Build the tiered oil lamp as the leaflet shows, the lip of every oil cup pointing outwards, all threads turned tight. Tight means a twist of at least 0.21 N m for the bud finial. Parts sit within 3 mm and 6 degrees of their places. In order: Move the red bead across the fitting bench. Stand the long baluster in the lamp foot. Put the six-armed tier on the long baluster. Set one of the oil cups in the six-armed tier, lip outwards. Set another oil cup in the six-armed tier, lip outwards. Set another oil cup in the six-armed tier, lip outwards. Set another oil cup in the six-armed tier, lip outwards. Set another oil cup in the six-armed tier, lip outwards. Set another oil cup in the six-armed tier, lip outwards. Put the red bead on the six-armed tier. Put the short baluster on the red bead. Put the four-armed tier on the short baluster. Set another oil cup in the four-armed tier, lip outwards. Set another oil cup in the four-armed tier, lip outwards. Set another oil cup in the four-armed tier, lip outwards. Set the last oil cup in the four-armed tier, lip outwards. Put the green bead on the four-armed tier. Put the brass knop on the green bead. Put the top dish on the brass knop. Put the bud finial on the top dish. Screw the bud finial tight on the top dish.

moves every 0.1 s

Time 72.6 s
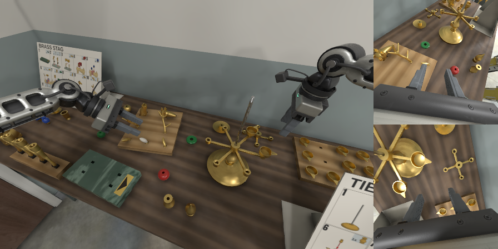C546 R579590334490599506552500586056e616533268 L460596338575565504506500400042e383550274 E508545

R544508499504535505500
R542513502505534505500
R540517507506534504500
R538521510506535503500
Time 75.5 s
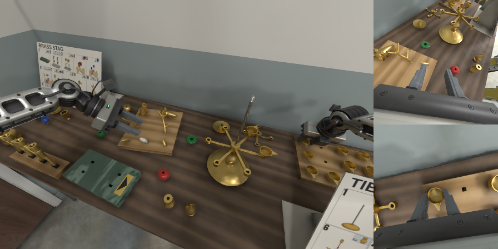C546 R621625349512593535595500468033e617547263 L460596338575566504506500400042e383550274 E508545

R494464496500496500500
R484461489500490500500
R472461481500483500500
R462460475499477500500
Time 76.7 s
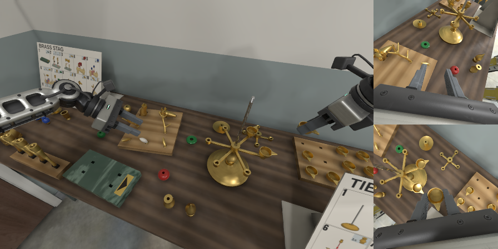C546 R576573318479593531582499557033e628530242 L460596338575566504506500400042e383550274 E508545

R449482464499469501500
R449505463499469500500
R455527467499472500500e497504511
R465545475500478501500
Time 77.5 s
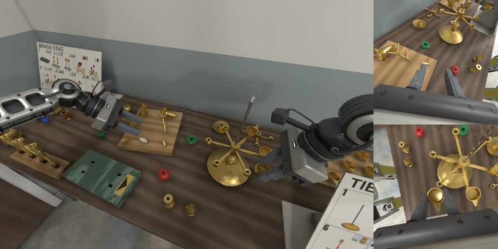C546 R547592297464593513534500594033e626536249 L460596338575566504506500400042e383550274 E508545

hold
R500499500
hold
R496501505
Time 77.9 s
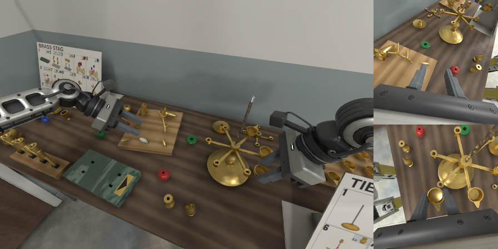C546 R547592297464593513533500594033e626536249 L460596338575566505506500400042e383550274 E508545

R490505513500499500500
R488508515
R492509510
R496510505
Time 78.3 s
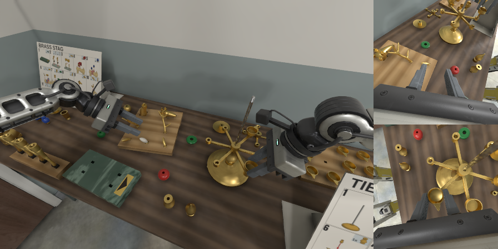C546 R543596302464593512532500595033e623538256 L460596338575566504506500400042e383550274 E508545

R499510502
R504509501
R511505503
R517502506
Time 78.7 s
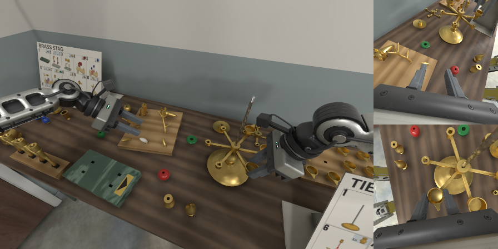C546 R546599303464593512533500595033e623539255 L460596338575566504506500400042e383550274 E508545

R519500508
R519500511
R518500513
R516500515e501495499
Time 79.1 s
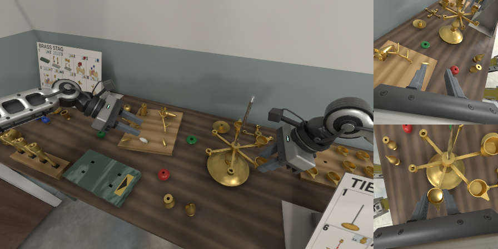C546 R554599308464592512533500595033e625539251 L460596338575566504506500400042e383550274 E508545

R515500516
R513500518
R511500519
R507500515
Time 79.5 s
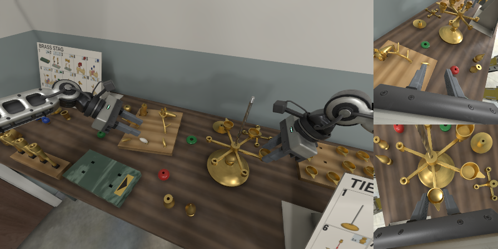C546 R559599316464592512532500595033e624538253 L460596338575566504506500400042e383550274 E508545

R503500507
hold
hold
R500500500500499500523
hold
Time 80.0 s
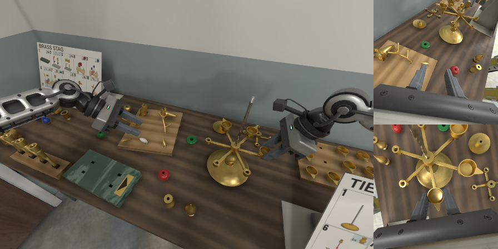C546 R559599317464593512532500595038e624538254 L460596338575566504506500400042e383550274 E508545

hold
hold
R501497499
R507484498500500499500
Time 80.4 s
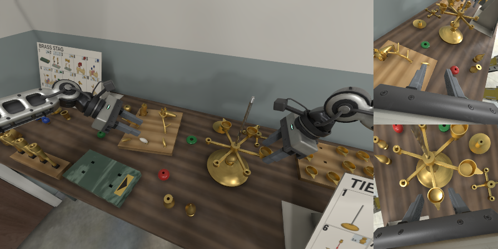C546 R560598316464593512532500595056e624538254 L460596338575566504506500400042e383550274 E508545

R516472498500497498500
R530475503499489495500
R544487509498480492500
R552508515498474490500
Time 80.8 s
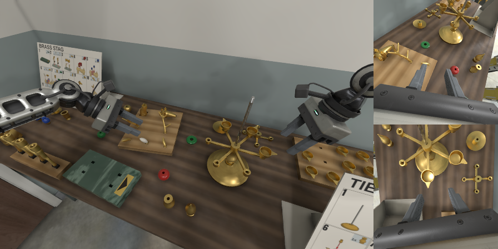C546 R575590319471596504511499599056e625535252 L460596338575566505506500400042e383550274 E508545

R554527516499472489500
R554538516500472488500
R554541517502472488500e492508515
R553541518503472488500e492507513
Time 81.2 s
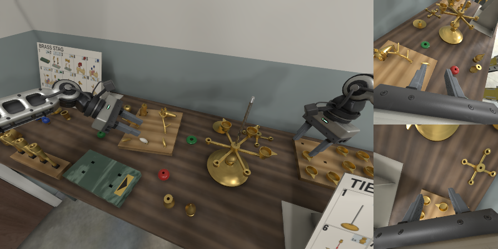C546 R598606326487599496469500595056e622538258 L460596338575566505506500400042e383550274 E508545

R551539518504474489500
R543533515505478491500
R533525511504483493500
R518514506503491496500
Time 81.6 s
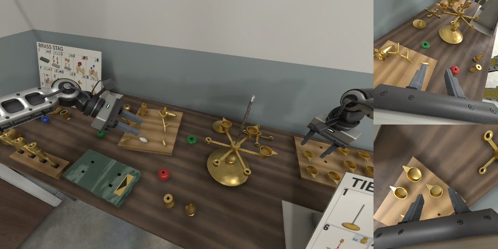C546 R615618332499600499443500582056e618541263 L460595338575566505506501400042e383550274 E508545

R505505503501497498500
R501501501
hold
R500502500
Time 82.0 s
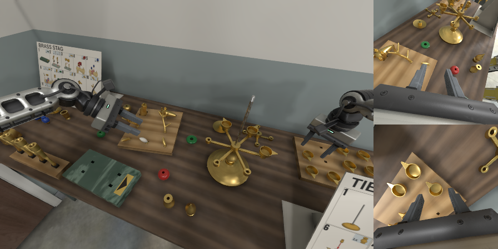C546 R615618332500600500442500581056e618542264 L460595338575566504506500400042e383550274 E508545

R500510500
R500519500
R500522500
R500518500
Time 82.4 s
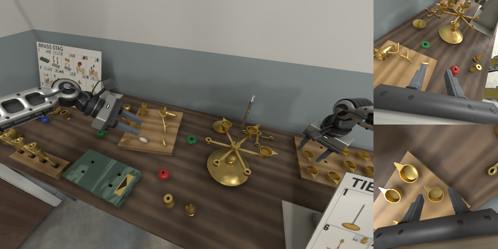C546 R615626332500600500442500581056e617545265 L460595338575566504506500400042e383550274 E508545

R500510500
hold
hold
hold
R500500500500500500460
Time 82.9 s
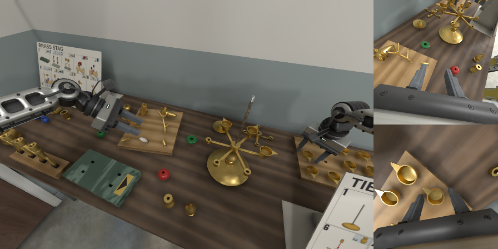C546 R615627332500600500442500581056e616546265 L460595338575566504506500400042e383550274 E508545

R500500500500500500460
R500500500500500500464
hold
R500491500
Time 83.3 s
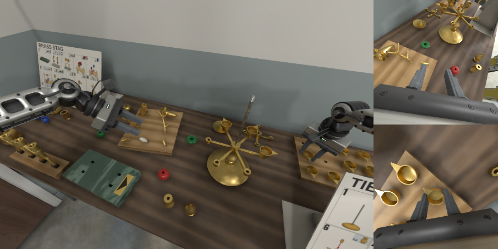C546 R615627332500600500442500581033e616546265 L460595338575566504506500400042e383550274 E508545

R500477500
R495466496501499500500
R486464490500497500500
R475464483500495500500
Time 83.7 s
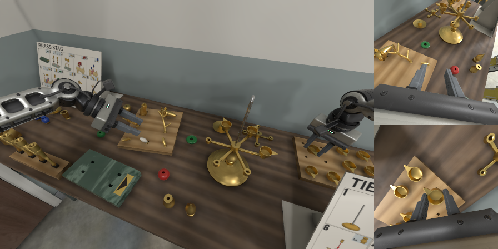C546 R613615330500600501440500580033e620541261 L460595338575566504506500400042e383550274 E508545

R465463476499493500500
R459463472499492500500
R457463472499492501500
R455466473499491501500
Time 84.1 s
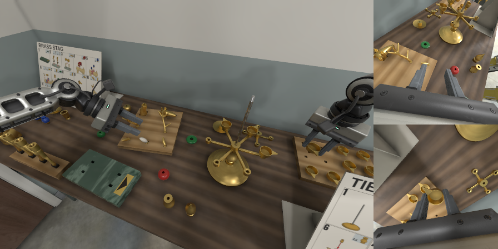C546 R596599319500600501432500573033e624535253 L460595338575566504506500400042e383550274 E508545

R451471473499490500500e501488500
R447478476499489500500
R443486479499487501500
R440496483499486501500
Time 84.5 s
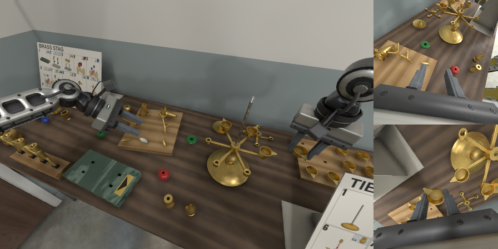C546 R574589309500600500420500560033e623532256 L460596338575566504506500400042e383550274 E508545

R440504487500486500500
R447510491500487500500
R458512495499489501500e478503530
R473510498499493501500
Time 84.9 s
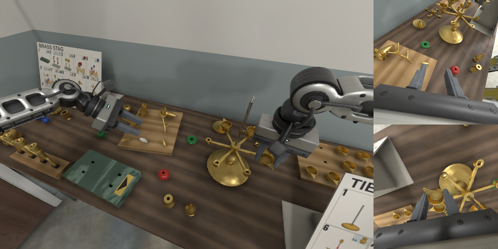C546 R551592304501600500410501544033e614533270 L461596338575566504506500400042e383550274 E508545

R488504500
hold
hold
hold
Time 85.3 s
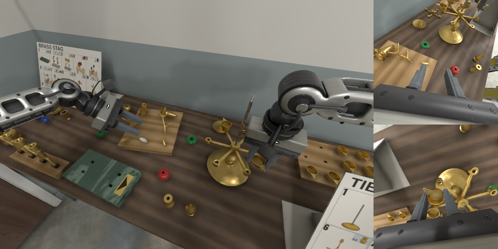C546 R548593304500600499409500542033e612533272 L460595338575566504506500400042e383550274 E508545

R492505496500499500500
R485509493
R488510495
R494510498500499500500
